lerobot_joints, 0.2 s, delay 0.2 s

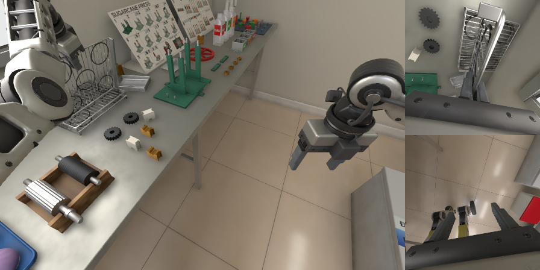R joints 59 64 -60 123 -100 99 55, 360 -259 132, 0 0 -100, 0 -100 0, 79. L joints 76 5 29 41 -28 -89 128, 669 396 223, 37 16 -92, 40 86 31, 5. Torso joints 396. Base. Head 0 47. Camera 120 0 489, 68 0 -73, 0 -100 0
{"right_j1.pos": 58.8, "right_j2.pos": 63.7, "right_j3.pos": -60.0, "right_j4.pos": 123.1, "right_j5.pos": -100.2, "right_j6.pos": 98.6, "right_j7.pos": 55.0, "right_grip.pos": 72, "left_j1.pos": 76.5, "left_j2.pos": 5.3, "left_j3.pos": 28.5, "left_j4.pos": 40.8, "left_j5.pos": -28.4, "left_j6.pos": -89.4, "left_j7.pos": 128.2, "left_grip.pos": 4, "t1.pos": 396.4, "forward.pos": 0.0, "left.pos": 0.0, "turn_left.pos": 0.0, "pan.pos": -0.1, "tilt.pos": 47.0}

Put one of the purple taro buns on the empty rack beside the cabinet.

{"right_j1.pos": 58.8, "right_j2.pos": 63.8, "right_j3.pos": -59.9, "right_j4.pos": 123.2, "right_j5.pos": -100.1, "right_j6.pos": 98.5, "right_j7.pos": 55.0, "right_grip.pos": 72, "left_j1.pos": 75.9, "left_j2.pos": 4.7, "left_j3.pos": 27.7, "left_j4.pos": 43.6, "left_j5.pos": -28.4, "left_j6.pos": -90.3, "left_j7.pos": 125.8, "left_grip.pos": 0, "t1.pos": 396.4, "forward.pos": 0.0, "left.pos": 0.0, "turn_left.pos": 0.0, "pan.pos": -0.2, "tilt.pos": 46.9}
